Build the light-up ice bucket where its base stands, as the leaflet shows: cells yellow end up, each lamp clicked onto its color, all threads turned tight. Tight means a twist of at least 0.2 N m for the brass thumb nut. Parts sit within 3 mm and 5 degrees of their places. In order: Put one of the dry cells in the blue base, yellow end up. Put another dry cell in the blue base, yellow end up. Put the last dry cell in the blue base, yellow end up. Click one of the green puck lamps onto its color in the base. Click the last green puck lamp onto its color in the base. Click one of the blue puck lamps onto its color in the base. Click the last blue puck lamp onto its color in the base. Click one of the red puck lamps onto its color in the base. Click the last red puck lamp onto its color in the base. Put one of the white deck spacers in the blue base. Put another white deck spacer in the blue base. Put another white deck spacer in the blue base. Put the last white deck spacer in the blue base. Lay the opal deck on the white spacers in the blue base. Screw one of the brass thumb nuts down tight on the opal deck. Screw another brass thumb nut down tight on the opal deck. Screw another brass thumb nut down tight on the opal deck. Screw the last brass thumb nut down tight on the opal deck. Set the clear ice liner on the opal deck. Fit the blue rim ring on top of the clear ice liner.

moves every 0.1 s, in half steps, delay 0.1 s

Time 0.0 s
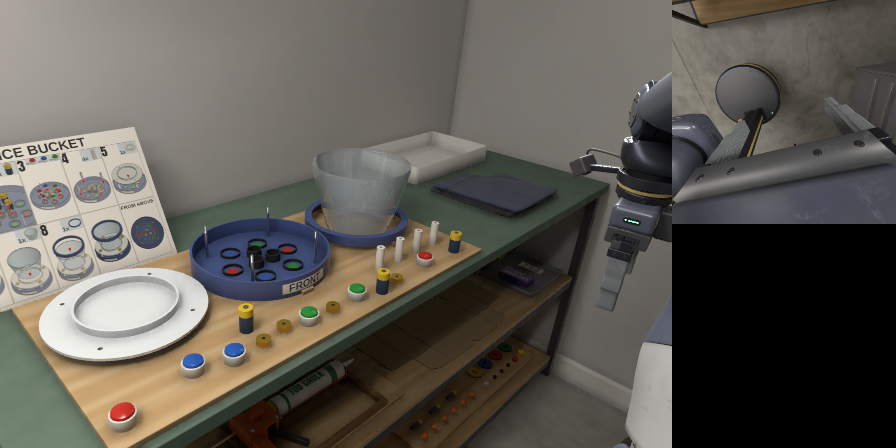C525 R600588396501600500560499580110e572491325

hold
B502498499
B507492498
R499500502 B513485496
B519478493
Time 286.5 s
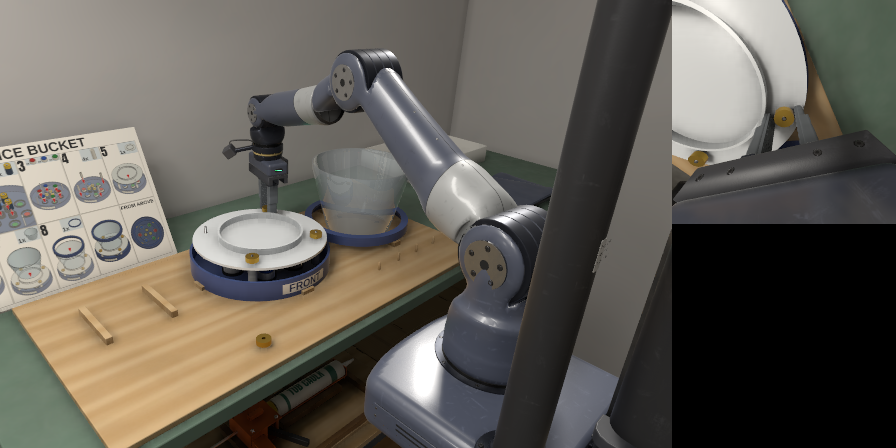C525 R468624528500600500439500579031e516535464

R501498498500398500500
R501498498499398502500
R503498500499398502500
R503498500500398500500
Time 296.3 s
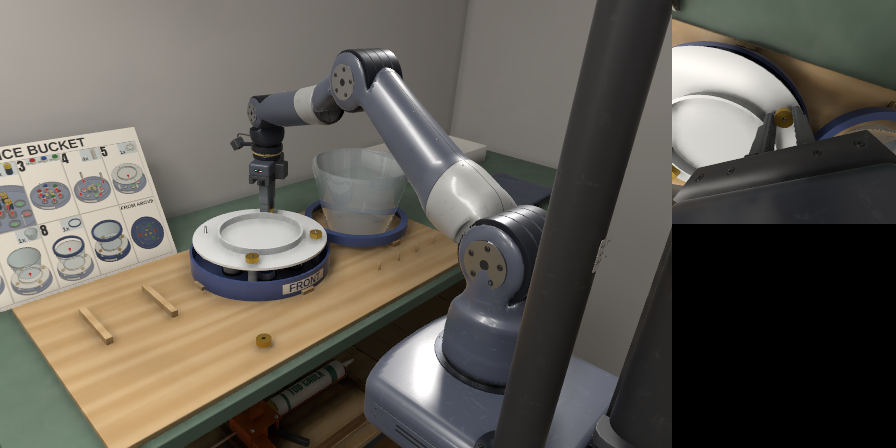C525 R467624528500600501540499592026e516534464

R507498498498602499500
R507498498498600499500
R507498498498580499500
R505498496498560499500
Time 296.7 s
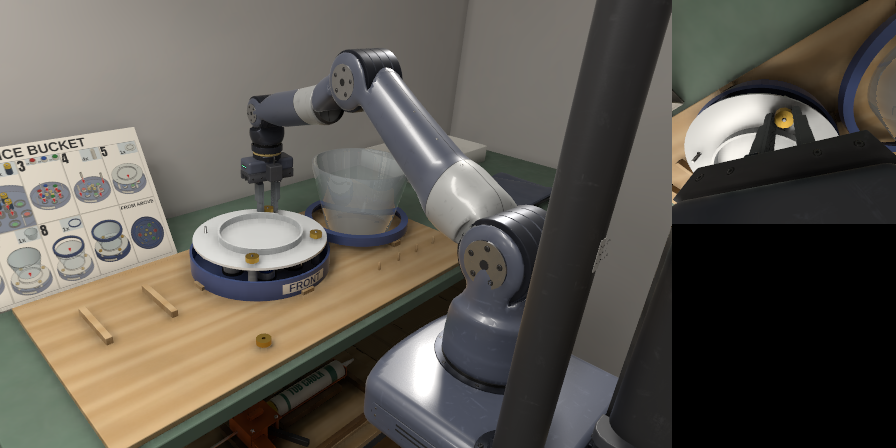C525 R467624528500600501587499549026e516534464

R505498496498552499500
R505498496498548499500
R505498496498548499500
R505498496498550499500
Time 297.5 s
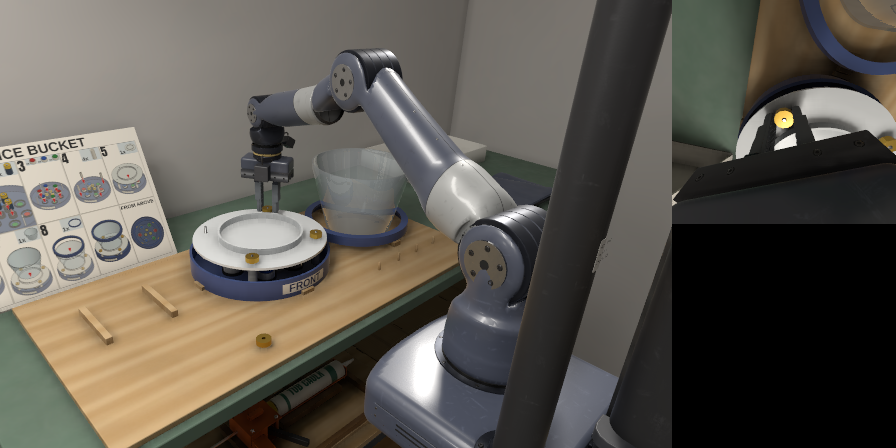C525 R467624528500600501595500470026e516535464

R505498496498548499500
R505498496498550499500
R504498495498550499500
R504498495498550499500
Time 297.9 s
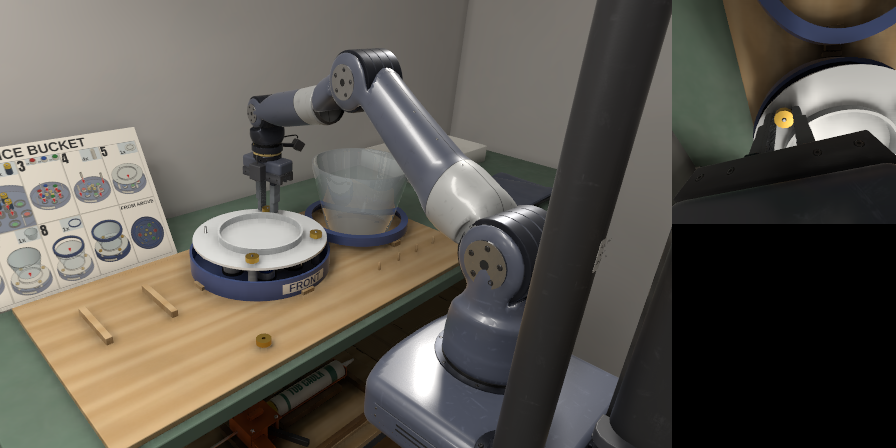C525 R468624528500600501581500441026e516535464

R502498497498550499500
R502498497498548499500
R502496497498548499500
R502496497498550499500
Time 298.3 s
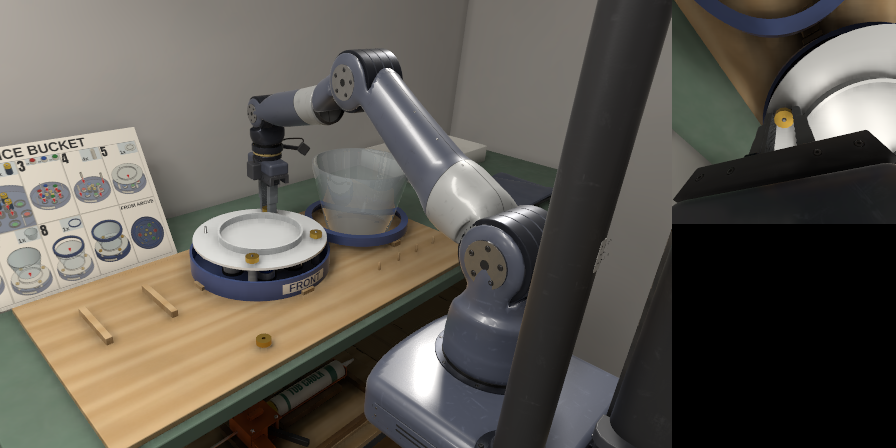C525 R468624528500600501553500415026e516535464

R504496498498550499500
R504496498498548499500
R504496498500548500500
R502496497500550500500
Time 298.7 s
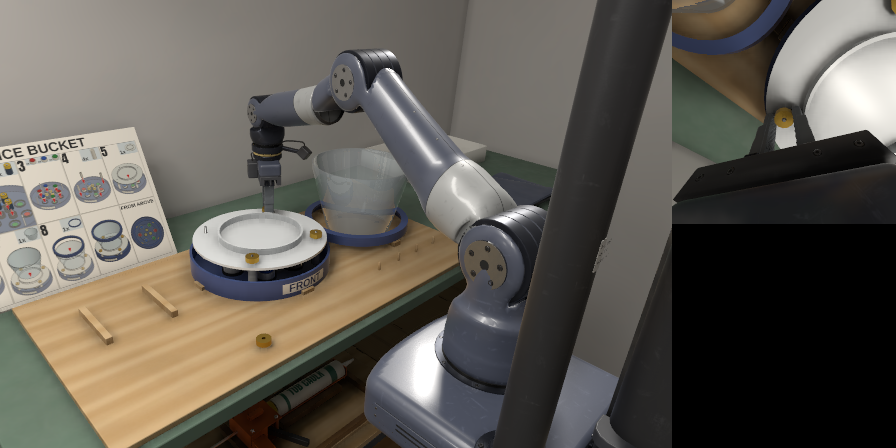C525 R468624528500600500519500402026e516535464

R502496497498550499500
R501498498498548499500
R501498498500534500500
R501498498500522500500
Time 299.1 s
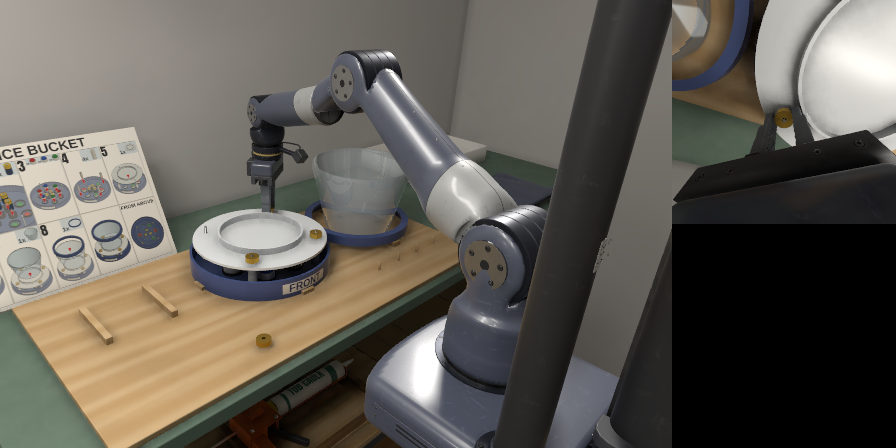C525 R468624528501600500483500401025e516535464

R501498498500518500500
R501498498500518500500
R503498500500518500500
R503498500500518500500
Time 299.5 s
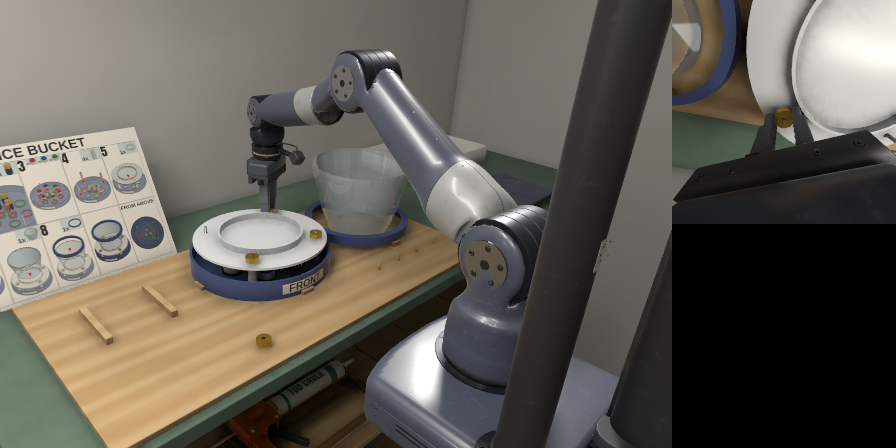C525 R468624528501600500471500404024e516535464

R503498500500518500500
R503498500500518500500
R501498498500518500500
R501498498500520500500
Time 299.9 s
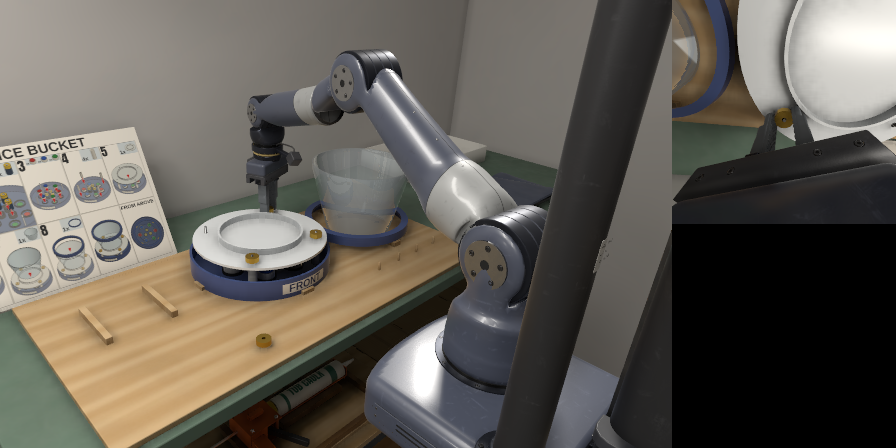C525 R468624528501600500460500409024e516535464

R501498498500500500500
hold
hold
hold
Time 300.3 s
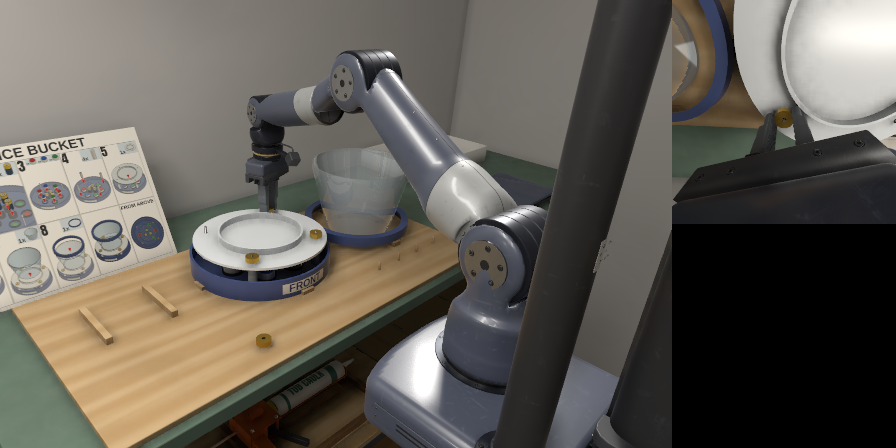C525 R468624528501600500457500410024e516535464

hold
R503498500500496500510
R503498500500498500508
hold
hold
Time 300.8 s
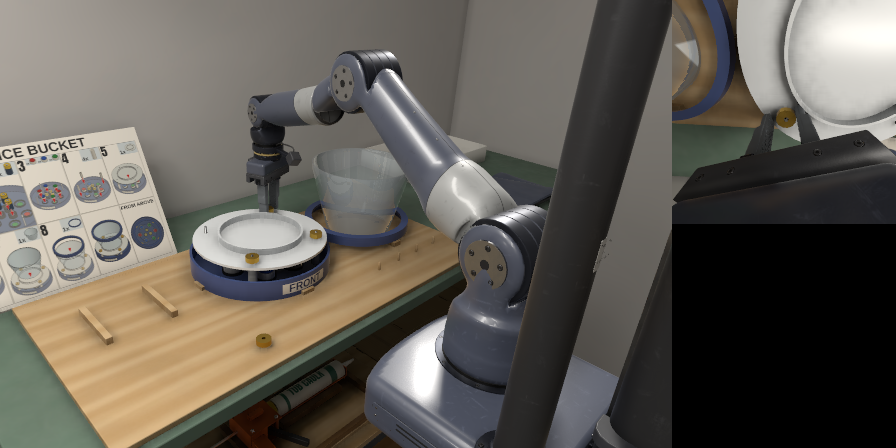C525 R468624528501600500458500409032e516535464

hold
R501488496
R501472496500498500500
R507458475499482502500
R516456447499460502512
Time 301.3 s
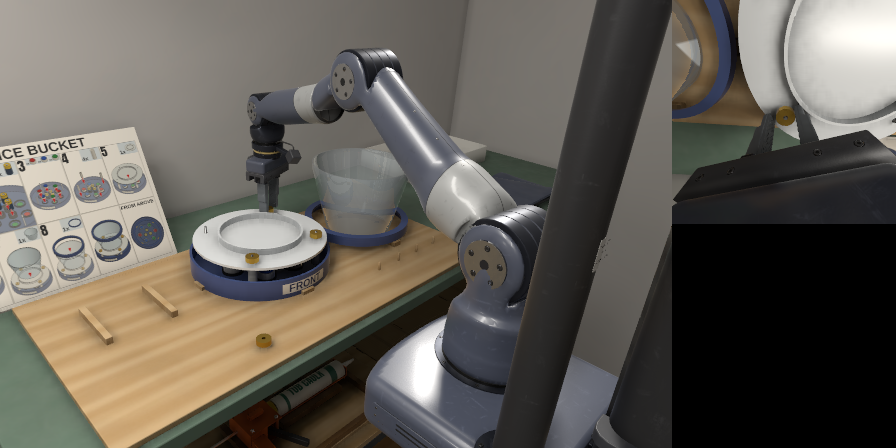C525 R468620527501600500460501408032e517531462

R522472423500440500500
R525490408500426500500
R529500401499418502500
R530502399497416500500
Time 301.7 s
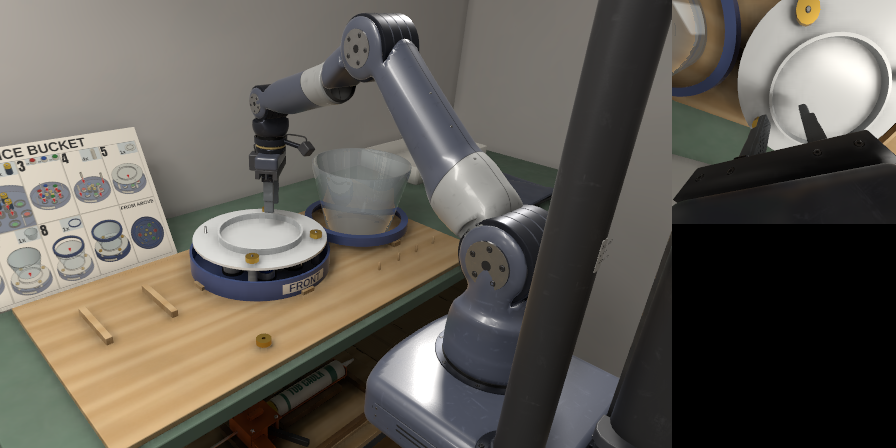C525 R472616513501600501500501400044e520519453

R527502397498416499500
R524502397500416500500
R520502396500418500500
R517502397498418499500
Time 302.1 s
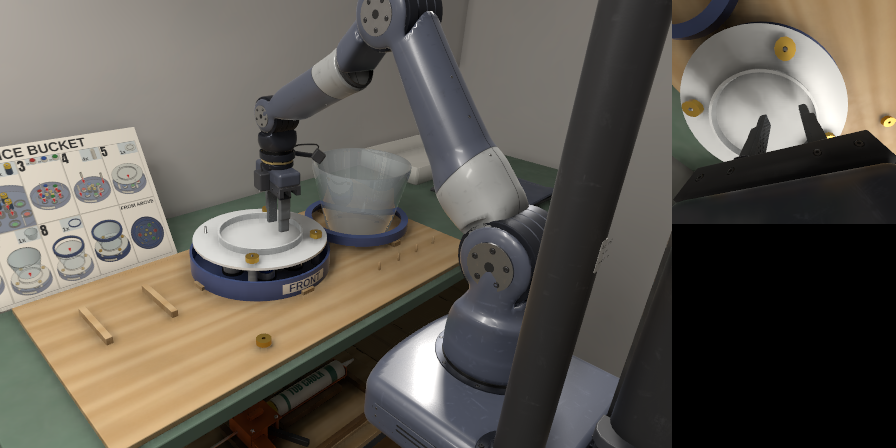C525 R477616490500600501560500420044e525507441

R512502396497416500500
R508502395497416500500
R504502394499416502500
R498504398500418500500
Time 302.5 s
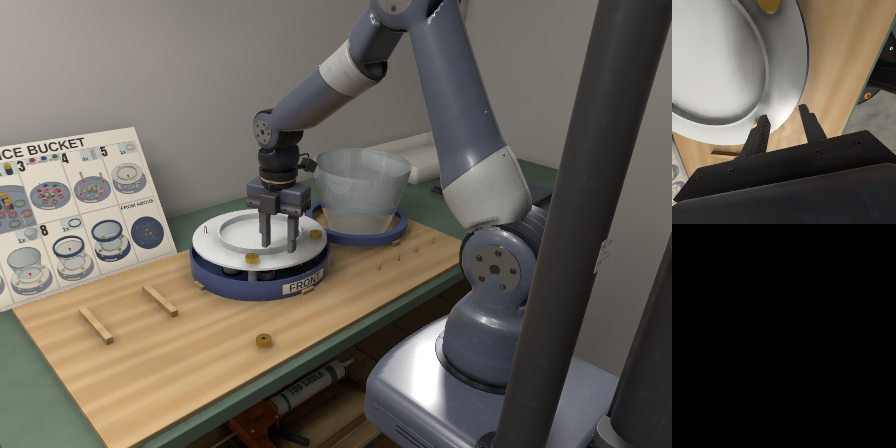C525 R479617467501600500596500472044e528500429

R495504395500416500500
R494502399497418500500
R495512402497422500500
R494528409499428502500
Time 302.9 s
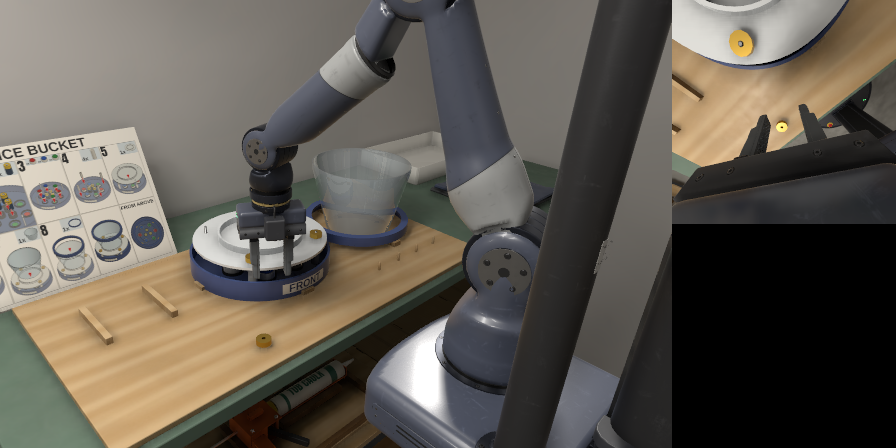C525 R478618444500600501594499535044e529496418

R497548432498446499500
R498564460498470499500
R499558484499486502500
R501536496
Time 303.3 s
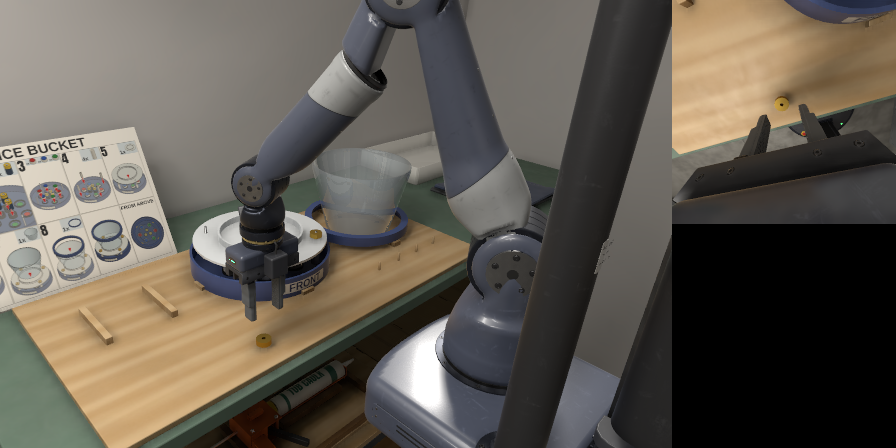C525 R477630428501600500571499571044e520500414

R501518498
hold
R502500501
hold
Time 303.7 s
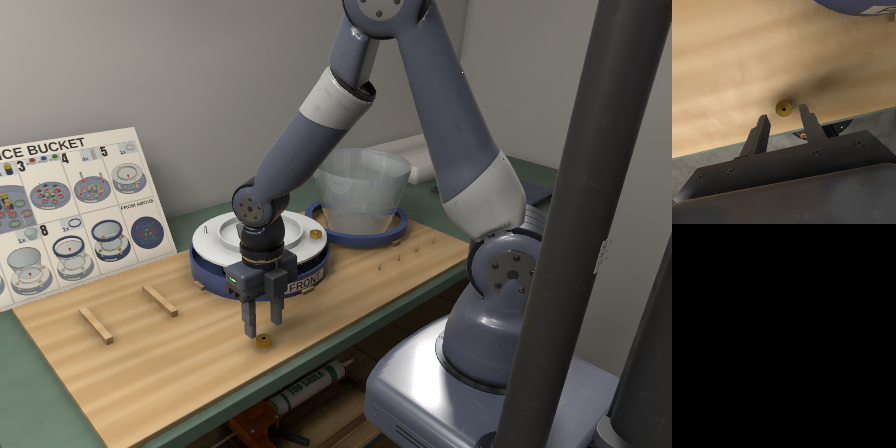C525 R477633428500600500570500571044e518501415

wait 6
R502500501
hold
hold
R503514500
R501530498500502500500
R501534498
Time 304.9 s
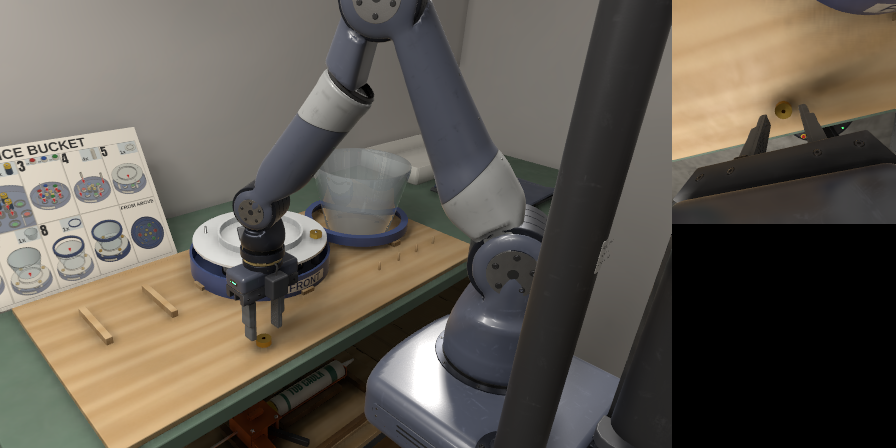C525 R477636428500600500570500571044e517502415

R503528500
R503514500
hold
hold
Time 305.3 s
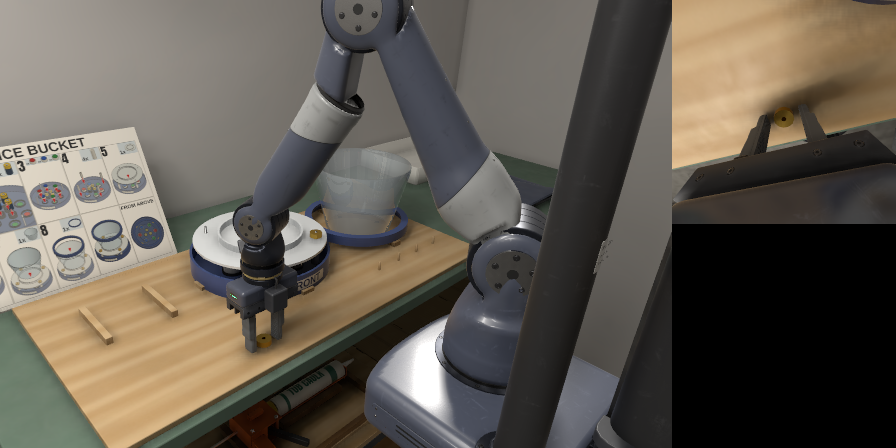C525 R477641428500600500571500571044e512505417

R502500501500500500460
R502500501500500500460
R502498501499500502460
R503498500499500502465
hold
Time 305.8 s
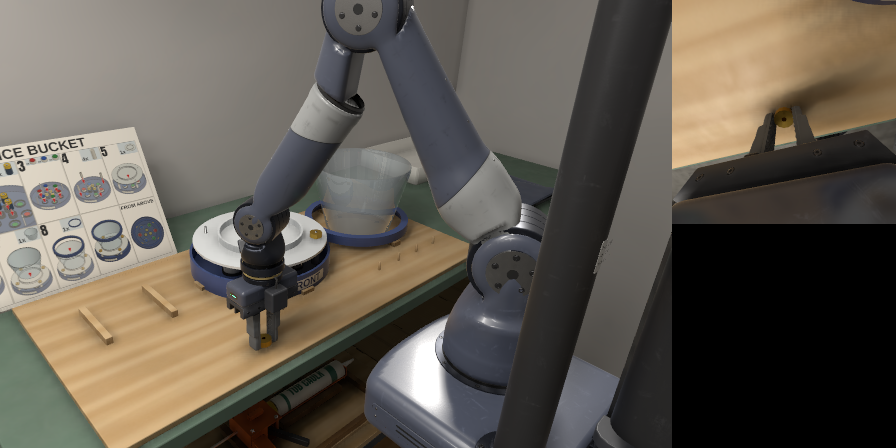C525 R477641428499600500571501570025e512505417

hold
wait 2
R502482501
R502462501
R499432504500498500500
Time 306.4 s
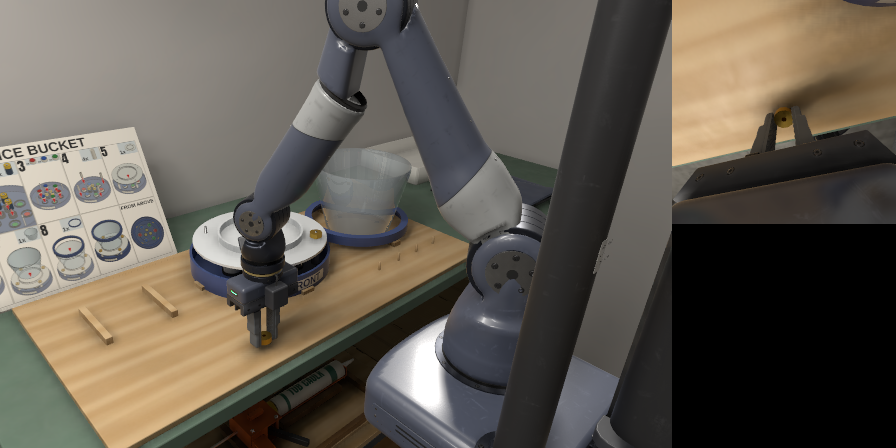C525 R477638428499600500571501571024e513504416

R496410512500496500500
R483412535500488500500
R470432558500480500500
R457462578501474498500
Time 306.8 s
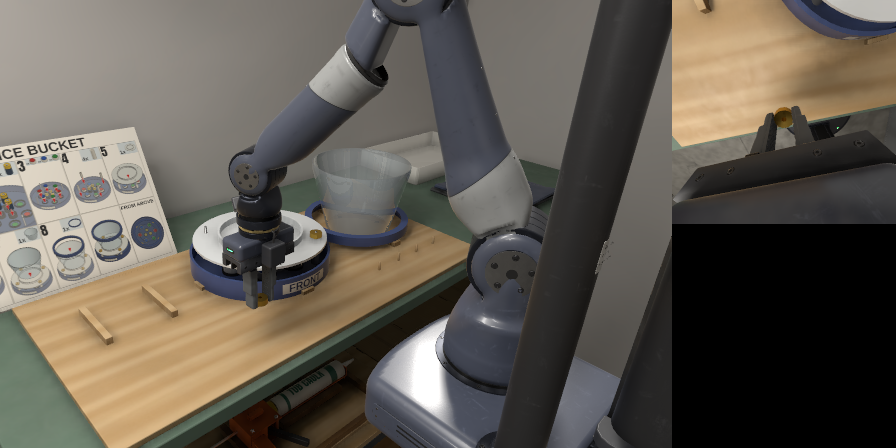C525 R474621433499600500566501575024e525497414

R450486590501470498500
R446496595500468500500
R448496594500468500500
R446496595502468501500
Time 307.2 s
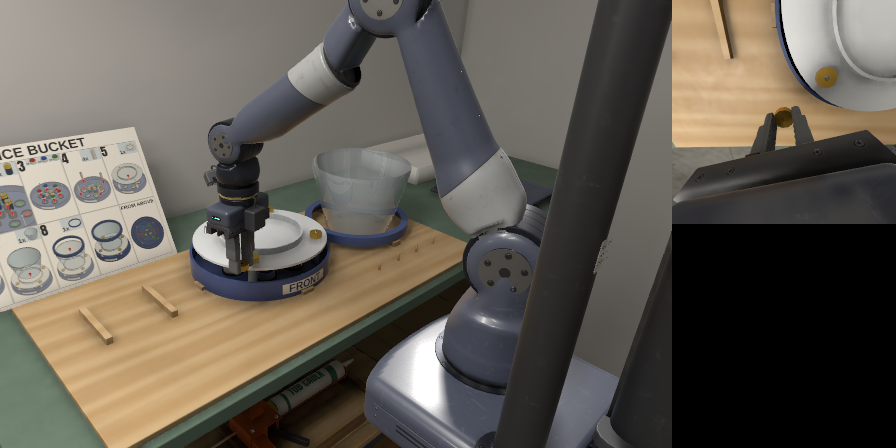C525 R463617453501600499547500588024e521501422

R446496595502466501500
R449494595502466501500
R449494595502468501500
R448496594502468501500
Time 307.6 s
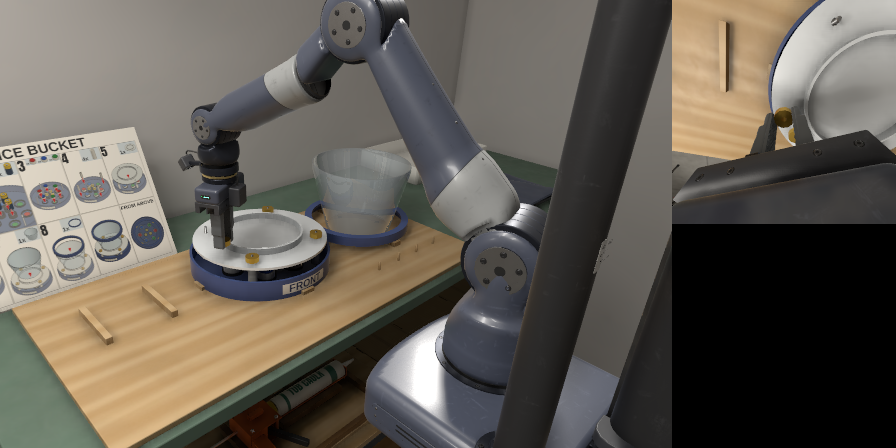C525 R450617477501600500520500598024e510514436

R449496592500468500500
R454498586499470502500
R460502575500474503500
R472508549503484502500
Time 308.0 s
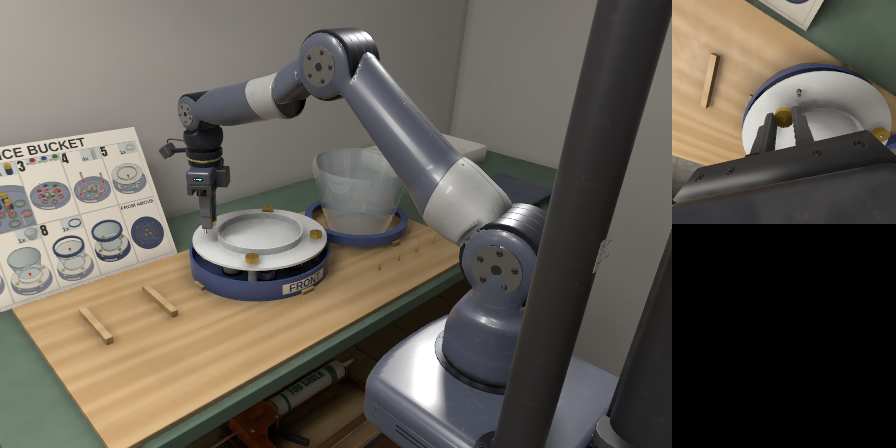C525 R440617494501600499500501600024e504526445

R487514523502492501500
R497508508
hold
hold
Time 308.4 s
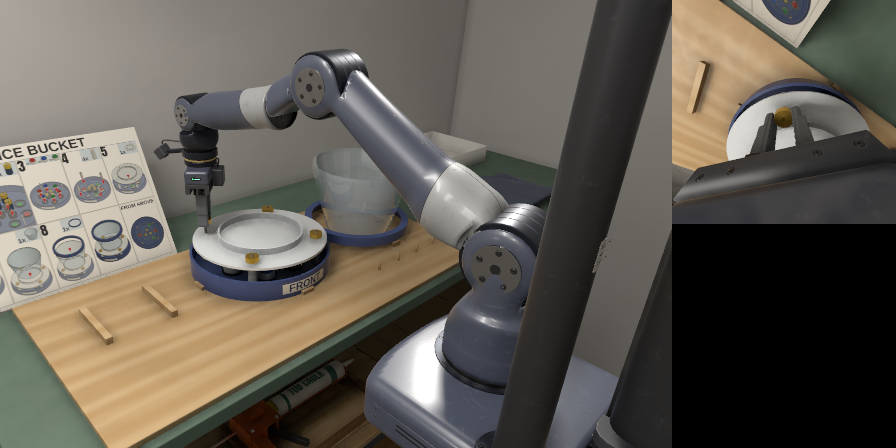C525 R437619499501600500494500600024e501534449

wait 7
R502498497
hold
R503498500
hold
hold
hold
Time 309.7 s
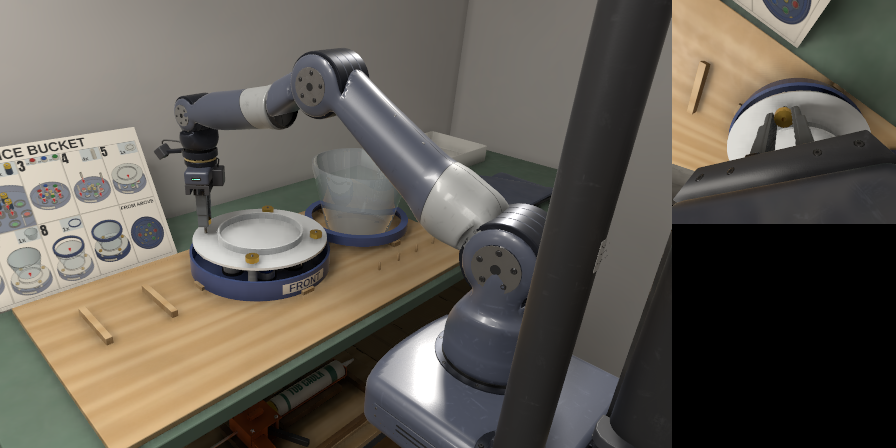C525 R437619498501600500494500600024e501534449

R502500501
R502504501
R503508500
R503510500
R503508500
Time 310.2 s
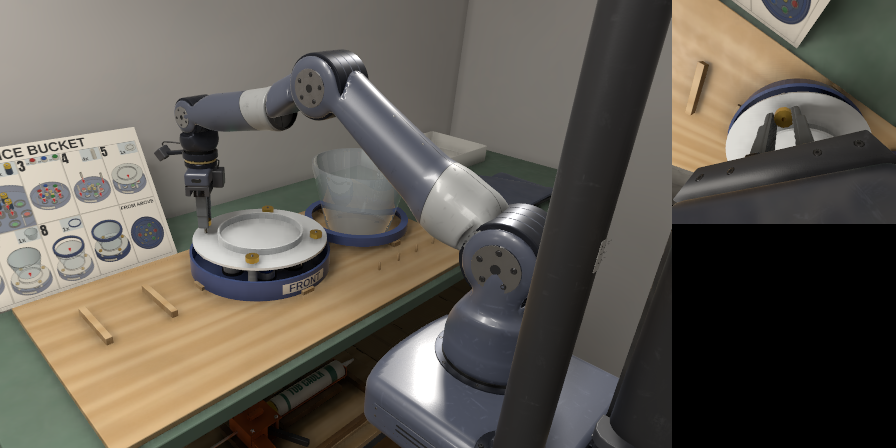C525 R437620499501600500494500600024e501534449

R503508500
R503508500
R503510500
hold
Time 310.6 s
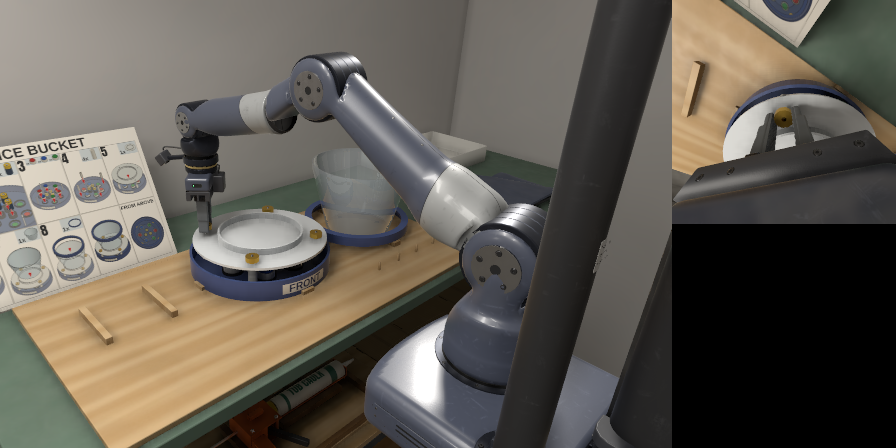C525 R438623499501600500494500600024e501535449

hold
R502504501502546501500
R502504501500590500500
R502504501500604500500
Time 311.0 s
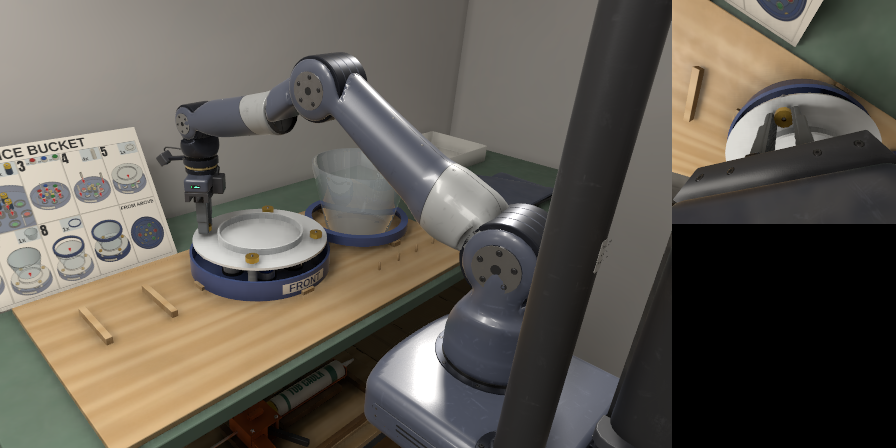C525 R437623499500600500509500600024e501535449

R502504501501610498500
R502504501501610498500
R502504501501606498500
R502504501501608498500
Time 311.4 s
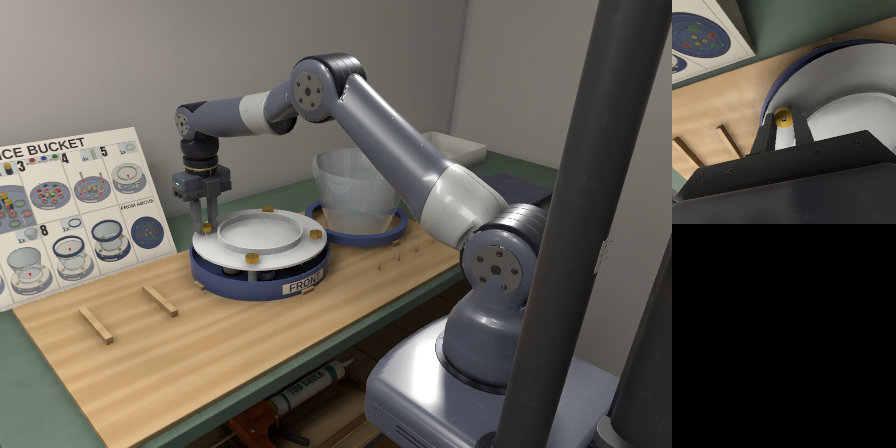C525 R437623498500600500584500555024e501536450

R502504501501608498500
R503502500501608498500
R503502500501608498500
R503502500501608498500
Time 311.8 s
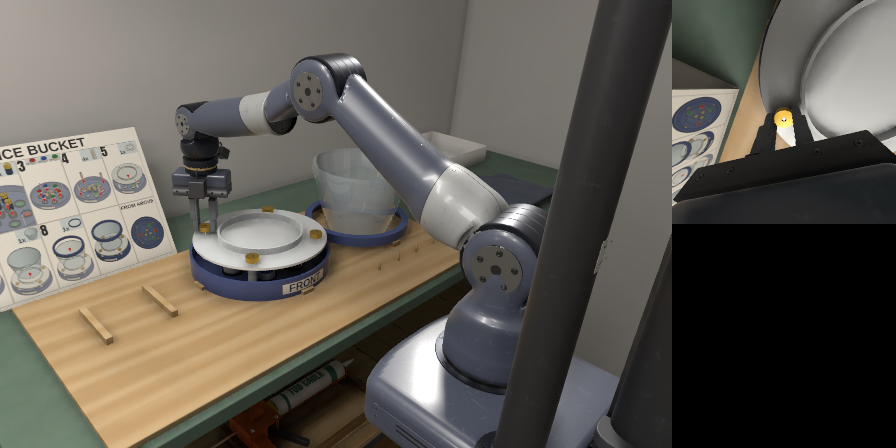C525 R437623498500600500599500487024e501536449

R503502500501606498500
R503502500501610498500
R503502500501608498500
R503502500500608497500
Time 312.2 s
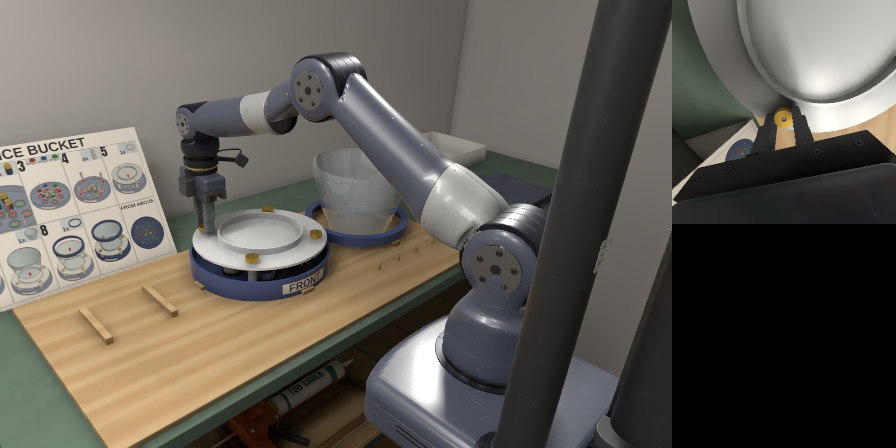C525 R437623499500600500558500419024e501535449

R503502500500608497500
R503502500501608498500
R503502500500602500500
R503502500500562500500
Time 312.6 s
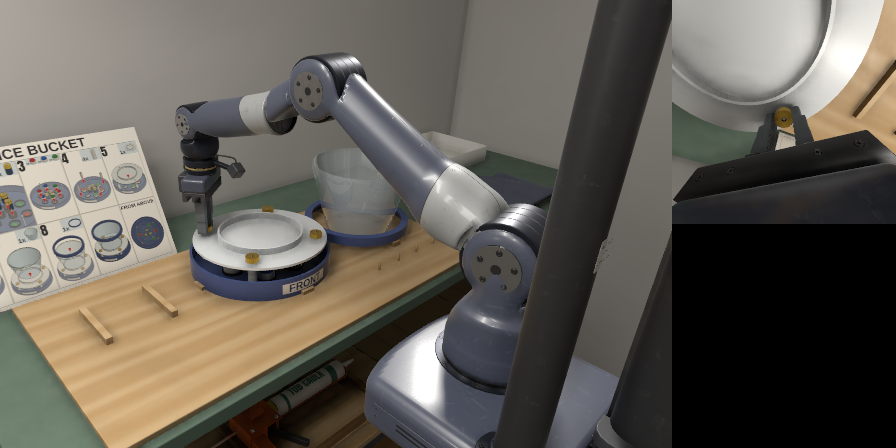C525 R437623499500600500472500404024e501535449

R503502500500524500510
R503502500498506499507
hold
hold
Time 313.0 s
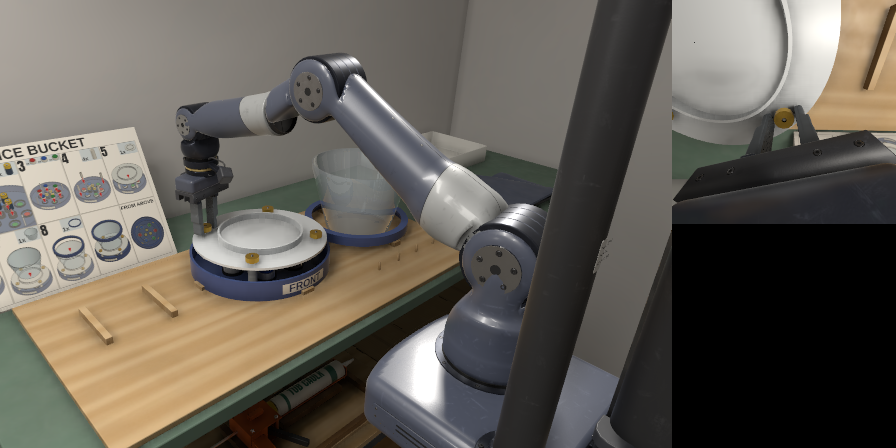C525 R438624499501600500454500411034e501536450

R503498500502492501500
R503498500502456501500
R503498500500418500500
R503498500500400500500
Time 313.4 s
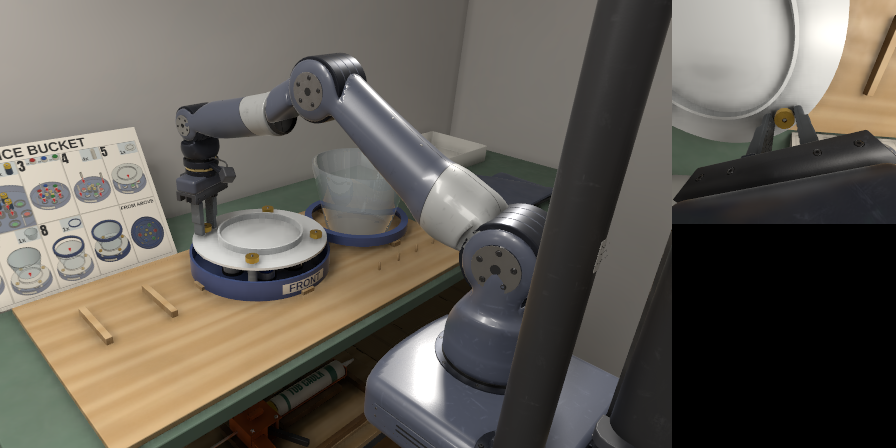C525 R438624499500600500467500406031e501535450

R501498498499398502500
R501498498499396502500
R502498501500398500500
R503498500500398500500
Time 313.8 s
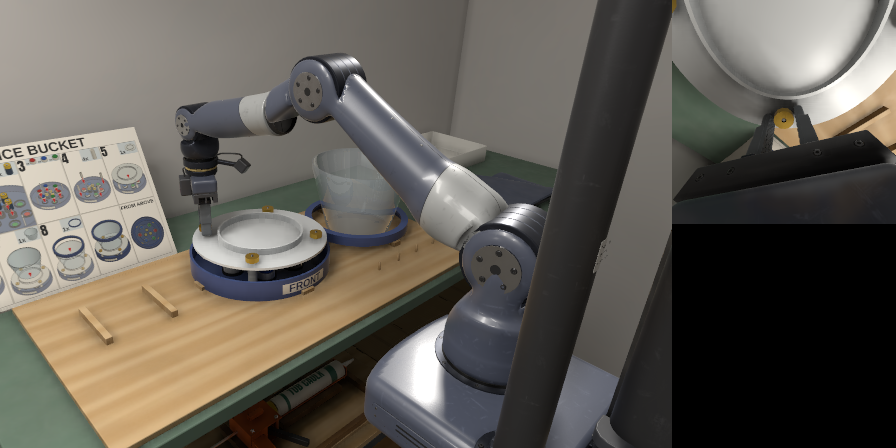C525 R438624499501600500542500409031e501536449

R503498500499398502500
R503498500499400502500
R503498500500396500500
R503498500500398500500
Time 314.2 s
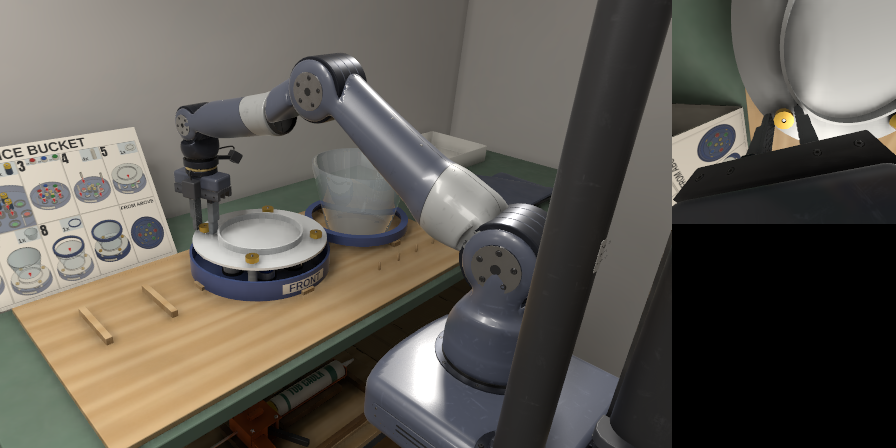C525 R437624498501600500594499465031e501536449

R503498500499398502500
R503498500499398502500
R503498500500396500500
R503498502500398500500
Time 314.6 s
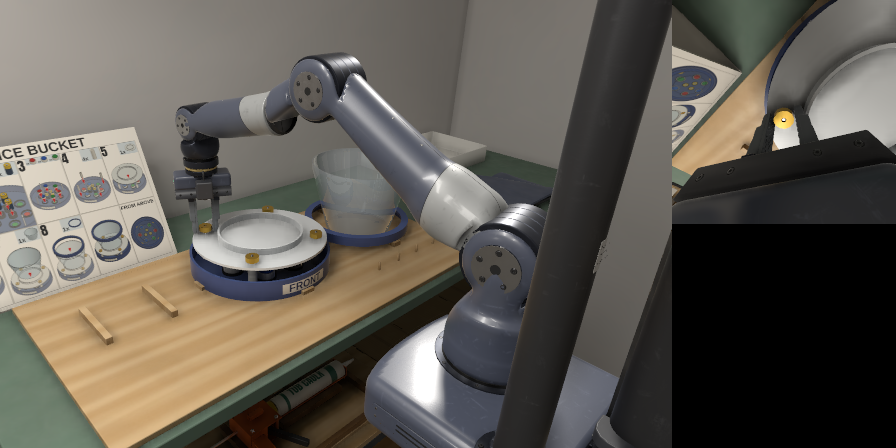C525 R438624498500600500586500550031e501535449

R503500500499398502500
R501500498499398502500
R501498498502398501500
R503498500502396501500
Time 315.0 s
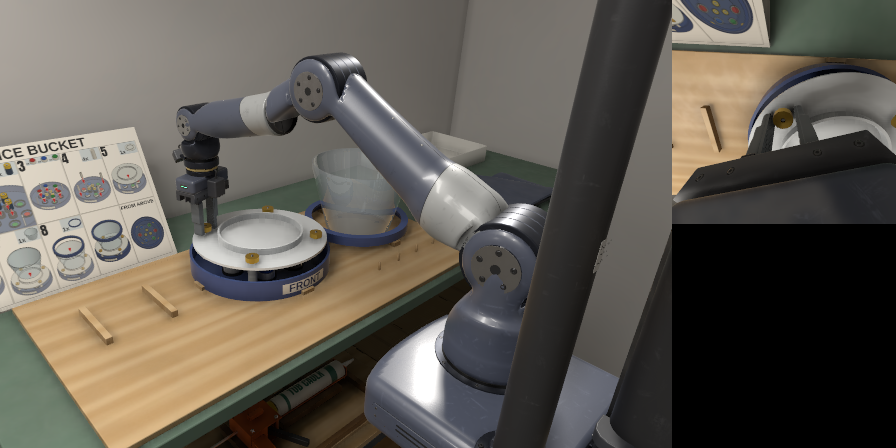C525 R438624499500600500527500596031e501535449

R503498500500396500500
R503498500500398500500
R501498498500398500500
R503498500499396502500
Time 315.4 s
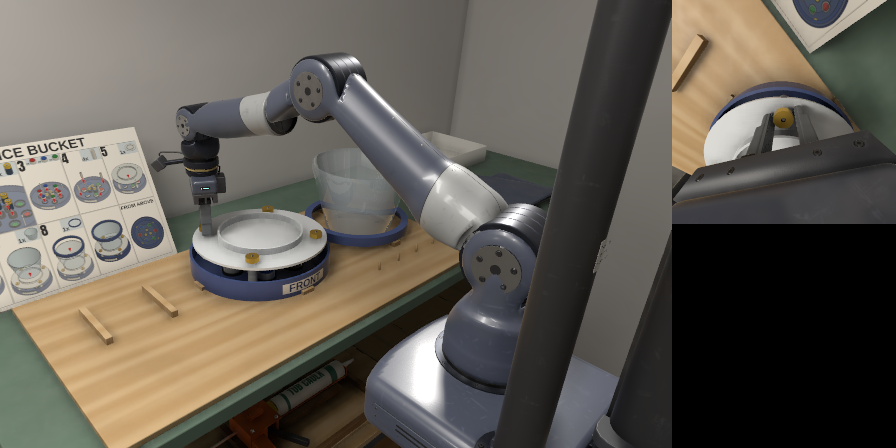C525 R438624499500600500459500591031e501535449

R503498500499396502500
R503498500500398500500
R503498500500398500500
R504498501500398500500
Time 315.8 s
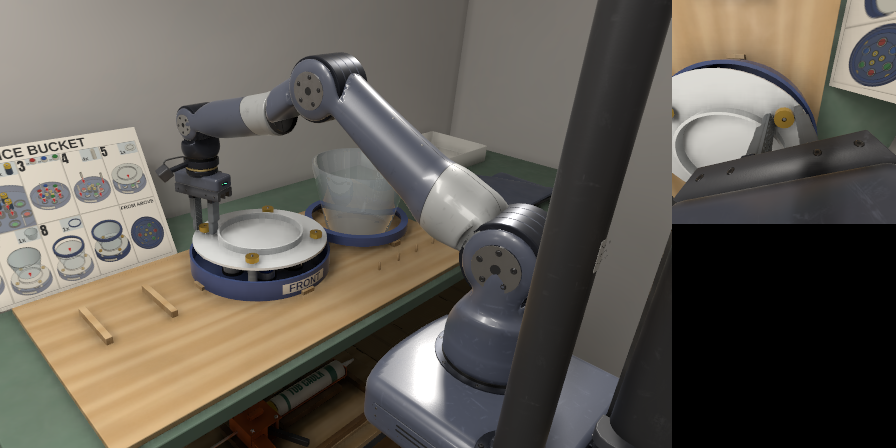C525 R438624498500600500407500536031e501535450

R503498500499398502500
R501498498500396503500
R502498501500402503469
R504498501500436500500
